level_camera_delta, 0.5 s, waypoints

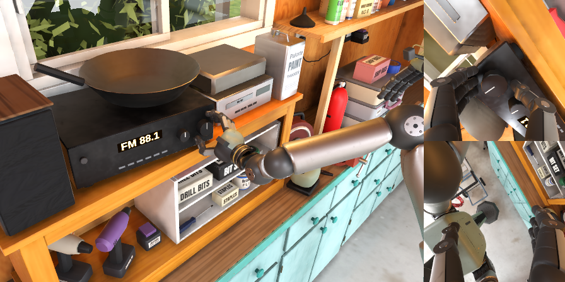R 498 391 765, -25 96 -12, -29 4 96, 126, tips 0 -75 145, 23 74 147, 0 74 147, -23 74 147. L 0 540 879, -59 0 81, -56 72 -41, 58, tips 0 38 145, 23 -37 147, 0 -37 147, -23 -37 147. Camera 614, 2 55 83, 100 -3 0

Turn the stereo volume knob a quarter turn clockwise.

R500500500 L500500500500500500481t500489500i500511500m500511500r500511500
